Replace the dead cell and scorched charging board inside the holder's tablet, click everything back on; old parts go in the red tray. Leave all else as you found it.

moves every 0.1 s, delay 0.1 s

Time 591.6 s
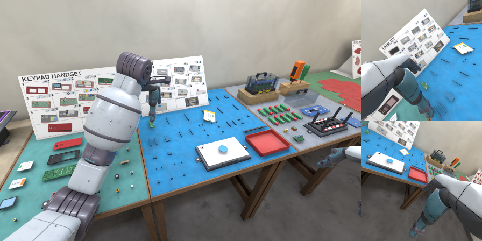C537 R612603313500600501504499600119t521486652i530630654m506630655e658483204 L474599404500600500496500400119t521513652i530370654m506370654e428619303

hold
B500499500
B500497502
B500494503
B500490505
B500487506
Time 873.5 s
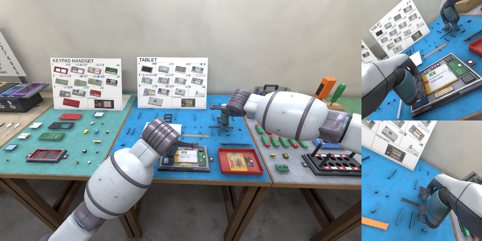C537 R557635418496600506520495598003t524541633i527575635m509554593e627563300 L494633367500600504499504400000t524452632i528431634m509447585e414637277

Lt500505501m500499505
Lm500500503
Lm500500503
Lm500499502
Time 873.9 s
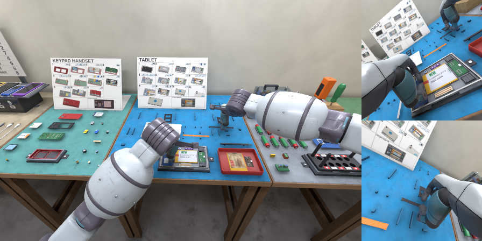C537 R557635418496600506520495598003t524541633i527575635m509554593e627563300 L494633367500600504499504400001t524458633i527426635m509446592e414637277

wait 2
L500500500500499497500
L500500500500498494500
L499501500500497493500
L499500501500497493500
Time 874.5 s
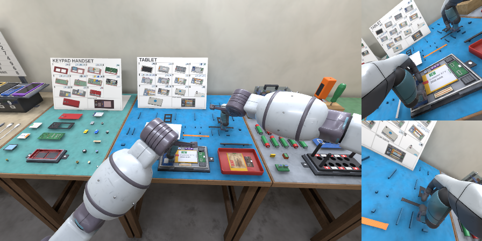C537 R557635418496600506520495598003t524541633i527575635m509554593e627563300 L494633367505600504501504400002t524458633i527426635m509445593e415639275

L499501501500497494500
L499501501500497494500
L499501500500498494500
L499501500499498493500
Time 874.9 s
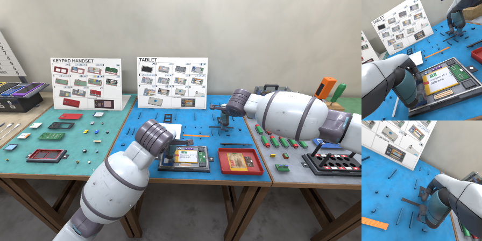C537 R557635418496600506520495598003t524541633i527575635m509554593e627563300 L494633368513599504505504400002t524458633i527426635m509445593e415641272

L499502500499497493500
L499502501500497494500
L499501500500498495500e498503494
L500502500500499496500
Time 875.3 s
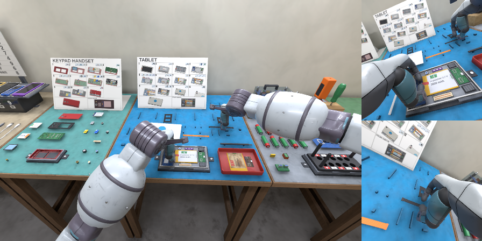C537 R557635418496600506520495598003t524541633i527575635m509554593e627563300 L494634368523597504509502400002t524458633i527426635m509445593e415643268

L500503500500499498500
L500504500
L500503500
hold
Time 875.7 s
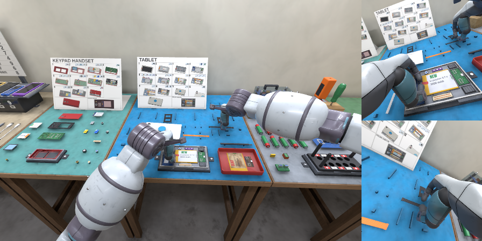C537 R557635418496600506520495598003t524541633i527575635m509554593e627563300 L494635368526597504510502401002t524458633i527426635m509445593e415644267

hold
Li500499501
hold
hold
Li499499501
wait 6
Li499498501
hold
hold
hold
Li499498502
hold
hold
hold
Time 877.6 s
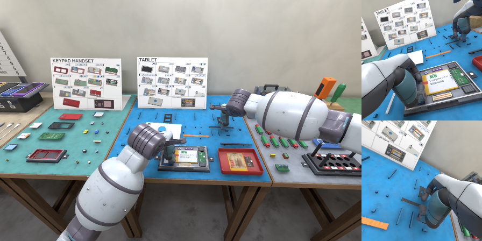C537 R557635418496600506520495598003t524541633i527575635m509554593e627563301 L494635368526597505510502401002t524458633i527425636m509445593e415644267

hold
hold
hold
hold
hold
Li499498501
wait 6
L499502501
L499503501t500498500i500501501
Lt500495500i501505500
hold
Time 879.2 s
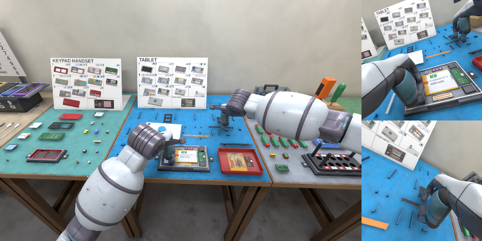C537 R557635418496600506520495598003t524541633i527575635m509554593e627563301 L494635368526597505510502401001t524457633i527426635m509445593e415644267

Lt500496500i501505500
Lt500497500i500504501
Lt500501500i499500500
Lt500499499i500502499m500500498
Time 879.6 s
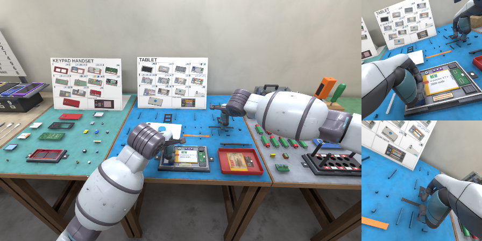C537 R557635418496600506520495598003t524541633i527575635m509554593e627563301 L494635368526597505510502401000t524454634i527430636m509445593e415644267

Lt500496497i500503497m500501496
hold
L500501500i501504499m500500496
L500500500m500500496
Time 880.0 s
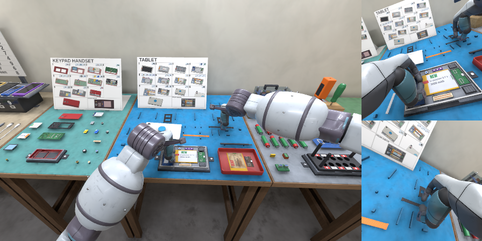C537 R557635418496600506520495598003t524541633i527575635m509554593e627563301 L494635368526597504510502401000t524454633i527430635m509446589e415644267

L500498500m500500496
L500497500m500500496
Lt500497499i500503498m500500496
Lt500499500i500502499
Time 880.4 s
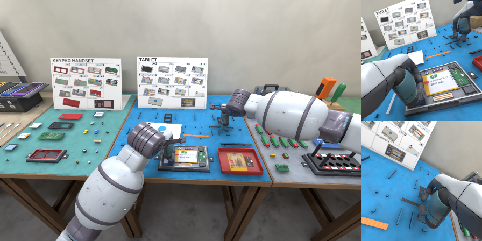C537 R557635418496600506520495598003t524541633i527575635m509554593e627563300 L494634368526597504510502401000t524454633i528430636m509446584e415644267

Lm500499499
Lt500498499
Lt500497499m500500501
L498500499
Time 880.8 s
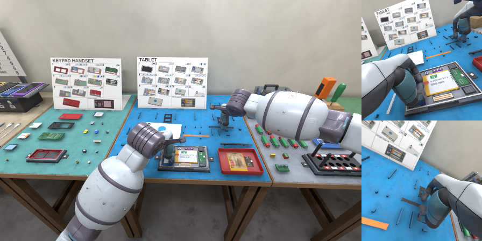C537 R557635418496600506520495598003t524541633i527575635m509554593e627563300 L494634368526597504510502401000t524455633i527431635m509445583e415644267

L496500499500501500500
L495500498500502500500
L495500498
L497500499500501500500
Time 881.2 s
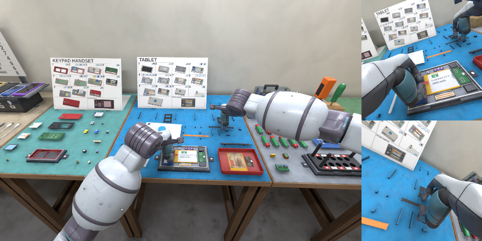C537 R557635418496600506520495598003t524541633i527575635m509554593e627563300 L492634367526597504509502400000t524454634i527431636m509446583e414643267

Li500503499m500500501
L500500500
hold
hold
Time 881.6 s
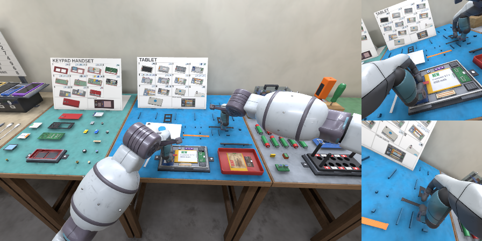C537 R557635418496600506520495598003t524541633i527575635m509554593e627563300 L492634367526597504508502400000t524454634i527431636m509446584e413643266

L500501500
L500502500
L500503500
L500503500
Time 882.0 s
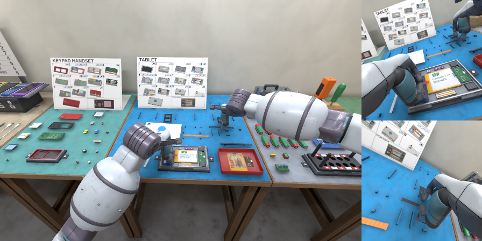C537 R557635418496600506520495598003t524541633i527575635m509554593e627563301 L492635367526597504508502400000t524454634i527431636m509446584e413643266

hold
Li501503498
Lt501497499m500499499
Lt501496498i501504497m500499497
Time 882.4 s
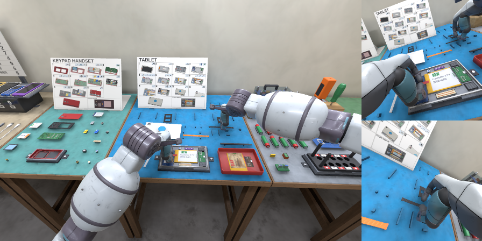C537 R557635418496600506520495598003t524541633i527575635m509554593e627563301 L491635367526597504508502400000t524454633i527431636m509446584e413644266

hold
Lt500495498i500505497m500500497
Li501505498m500500497
L500501500
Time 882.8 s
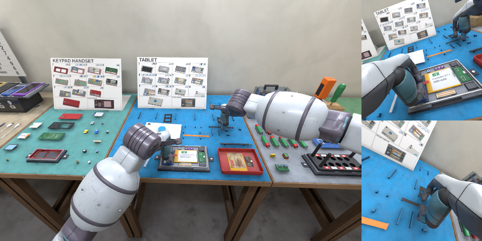C537 R557635418496600506520495598003t524541633i527575635m509554593e627563301 L491635367526597504508502400000t524454633i527431635m509445581e413644266

Lt501497498i501504498
Lt500499499i500501499m500500501
Lt500501500i499500500
Li500499500
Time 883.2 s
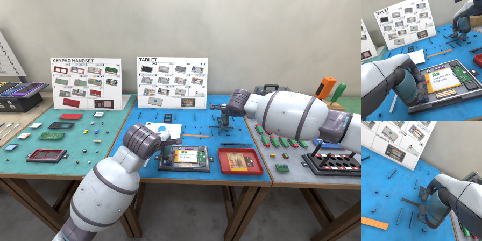C537 R557635418496600506520495598003t524541633i527575635m509554593e627563300 L491635367526597504508502400000t525454633i527431635m509445580e413644266

L500500500t500502500i500498500m500500501
hold
Lt500504501i500497500
Lt500504501
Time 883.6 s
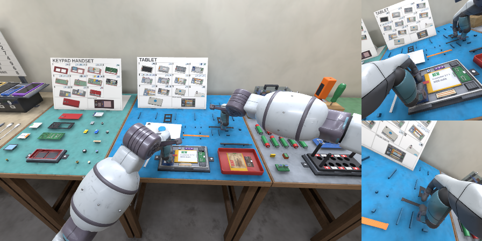C537 R557635418496600506520495598003t524541633i527575635m509554593e627563300 L491635367526597504508502400000t524456633i527429635m509445581e413643266

Lt500504501
hold
Lt500503500
hold
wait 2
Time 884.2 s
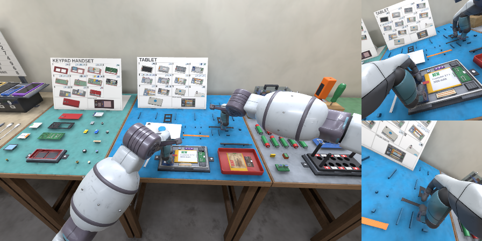C537 R557635418496600506520495598003t524541633i527575635m509554593e627563300 L491635367526597504508502400003t524460633i527427635m509445581e413643266

L500497500t500501501
L500494500500500501500
L501494500501500503500t500499501i499499500m500501503
L501497500501500506500t500498500m500501507
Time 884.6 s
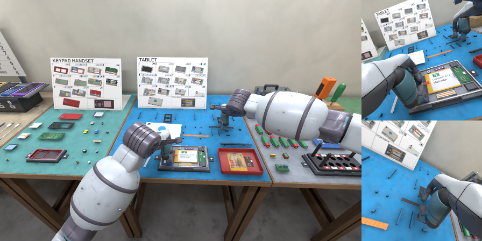C537 R557635418496600506520495598003t524541633i527575635m509554593e627563300 L491633367525597504508502400004t524461633i527427635m509445581e413643267

L501498500501500507500m500500507
L500499500500499507500i500499500m500500507
L501499500500499507500m500500505
L501499501500500507500t500499500m500500503
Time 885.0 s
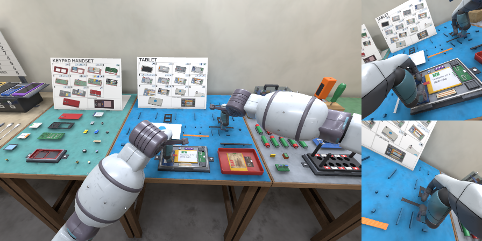C537 R557635418496600506520495598003t524541633i527575635m509554593e627563300 L491633367514599505509504400003t524459633i527425635m509446590e414641271

L501499500m500500503
hold
hold
Lt500498500i500502500
Lt500495500i501505500
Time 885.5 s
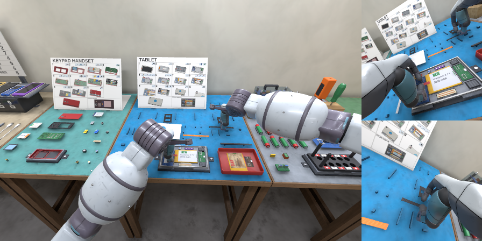C537 R557635418496600506520495598003t524541633i527575635m509554593e627563300 L491632367510599505508504400002t525458633i527425635m509446593e414640272

hold
Lt500496500i501505500
Lt499496500i500505500
Li500505500
